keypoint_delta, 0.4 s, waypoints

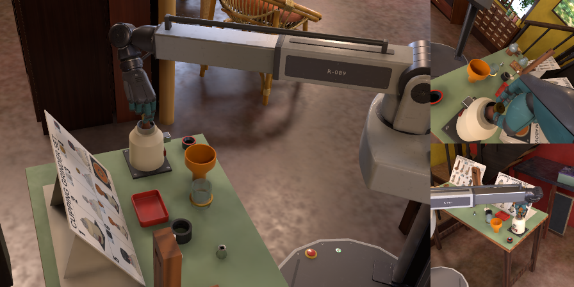R -141 956 1249, -1 100 0, 47 0 -88, 18, tips 14 29 121, 24 62 123, 6 62 123, -8 28 65, -17 31 57. Camera 1132, 4 64 77, 100 -6 0

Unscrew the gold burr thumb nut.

R499500500508501508496501493t500498500i500502500m500503500r500500499l501500500
